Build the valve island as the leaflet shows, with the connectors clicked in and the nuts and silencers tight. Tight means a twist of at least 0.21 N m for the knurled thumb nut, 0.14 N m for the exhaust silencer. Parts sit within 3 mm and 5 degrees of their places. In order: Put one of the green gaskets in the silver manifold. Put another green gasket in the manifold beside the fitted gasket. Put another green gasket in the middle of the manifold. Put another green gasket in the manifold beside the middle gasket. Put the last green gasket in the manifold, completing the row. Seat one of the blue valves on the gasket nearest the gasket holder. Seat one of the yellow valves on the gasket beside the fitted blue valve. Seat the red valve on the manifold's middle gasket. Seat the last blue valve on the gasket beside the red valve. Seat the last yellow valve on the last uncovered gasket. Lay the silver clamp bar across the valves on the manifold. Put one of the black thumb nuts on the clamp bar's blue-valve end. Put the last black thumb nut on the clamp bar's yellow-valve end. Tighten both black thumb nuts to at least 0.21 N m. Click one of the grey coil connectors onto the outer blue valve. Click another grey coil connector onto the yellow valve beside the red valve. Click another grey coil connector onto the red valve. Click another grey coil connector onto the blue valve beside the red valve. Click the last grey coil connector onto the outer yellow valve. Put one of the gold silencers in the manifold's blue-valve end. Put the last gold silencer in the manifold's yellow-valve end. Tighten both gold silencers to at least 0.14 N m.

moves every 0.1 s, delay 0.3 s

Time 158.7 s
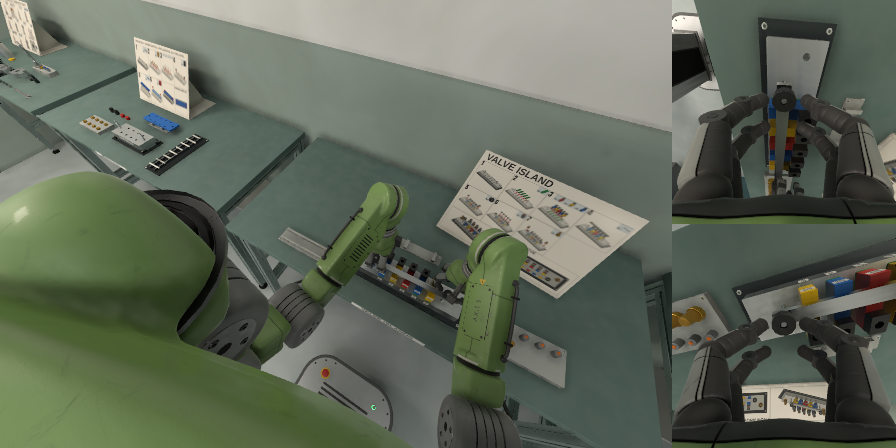C555 R580664315506599508422500562034t518475647i518525647m482524646r482476647e554624239 L533664339510599496539500592034t518526647i518475647m482476647r482524646e478625287

R491500497500442500500 L497499506500443500500
R492499496500442500500 L496499505500444500500
R493499495501442500500m500501500 L495499504500444500500
R494499494501441500500 L493500504500443500500
R495500493500441500500 L492500502500443500500
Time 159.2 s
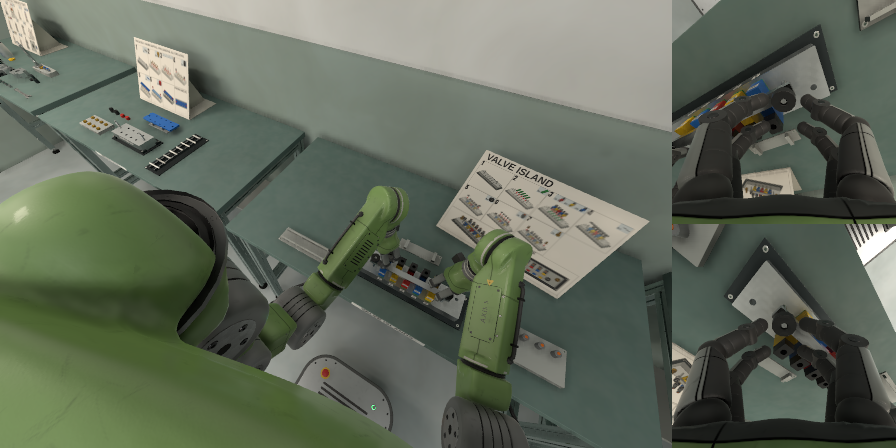C555 R576664315496599509407500463034t518475647i518525647m482524646r482476647e554621238 L533664343509599506442500581034t518526647i518475647m482476647r482525646e478631287

R496500492500442500500 L492500501500444500500
R498499491500442500500 L492500499499443500500
R500499491501442500500 L492499498499444500500
R501499492501442500500 L493499496500444500500
R503499492500441500500 L493500494500445500500
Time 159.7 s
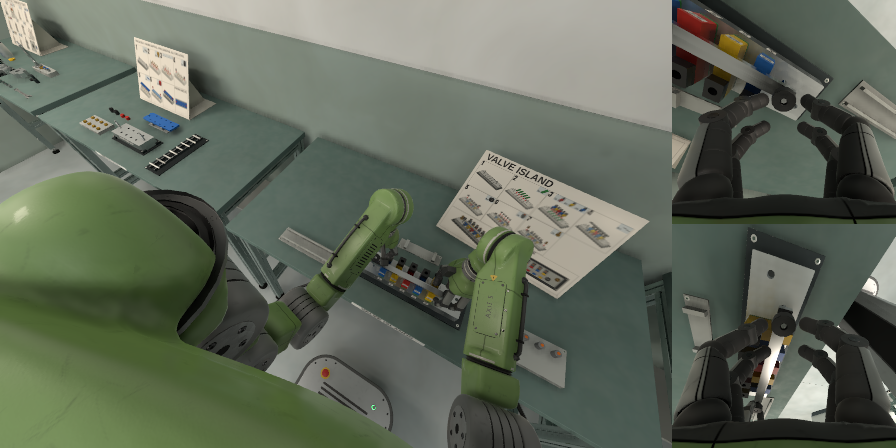C555 R573664312489599501487500401034t518475647i518525647m482525646r482476647e554614239 L529664345500599511400501493034t518526647i518475647m482476647r482525646e479633288

R504499493500442499500e501504505 L494501494500451500500
R505500494500442500500e500510503 L496502495500459500500
R505501496500448500500 L498502497500475500500
R505502497500457500500
R503502498500475500500
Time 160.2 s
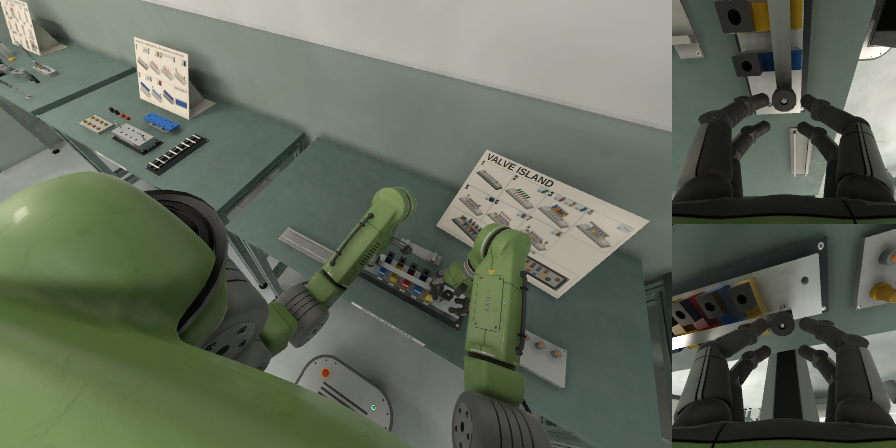C555 R575664308494599492579500438034t518475647i518525647m482525646r482476647e554609240 L526664343492599506447500415034t518526647i518475647m482476647r482525646e480629288

R501500498500491500500 L500499499500500500500
hold
hold
R499500500t500503500i500496499m500498500r500503500 L499499499500501500500t500496500i500503500m500503500r500498500
R499500500501501500500t500505500i500494499m500496500r500505500 L499499499500502500500t500494500i500505500m500505500r500496500
